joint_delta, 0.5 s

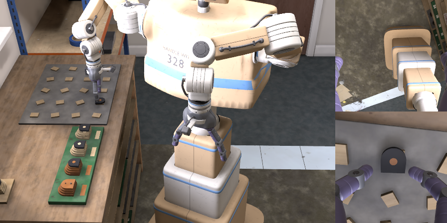R joints 87 136 -125 133 -59 -23 52, 5 -490 853, 0 0 -100, 89 47 0, 47, tips 0 -32 146, 0 31 147. L joints 131 11 -118 88 -72 40 -107, 412 162 1123, 0 0 -100, 0 -100 0, 126, tips 0 75 146, 0 -74 147. Torso joints 551. Base. Camera 1316 558 2022, -69 -38 -61, -46 89 -3

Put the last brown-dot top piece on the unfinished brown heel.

R500494502501498500508499t500500500i500500500 B500500500
